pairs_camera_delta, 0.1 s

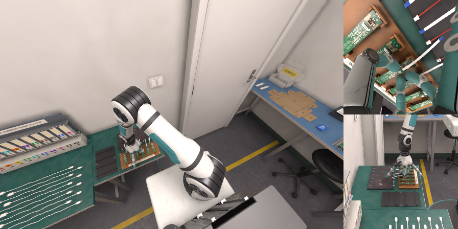R -276 286 935, 0 63 78, 91 -31 26, 18, tips 0 -17 133, 112 -36 130, 10 14 133, -10 14 133, -112 -37 130. Base. Camera 1731, 0 -63 -77

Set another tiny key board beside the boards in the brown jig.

position x=+0 y=-1 z=-2 grip=+1 thumb thumb_x=+0 thumb_y=+0 thumb_z=+0 index index_x=+1 index_y=+0 index_z=-1 middle middle_x=+0 middle_y=+0 middle_z=+0 ring ring_x=+0 ring_y=+0 ring_z=+0 little little_x=+0 little_y=+0 little_z=+0 | base forward=+0 left=+0 turn_left=+0.0
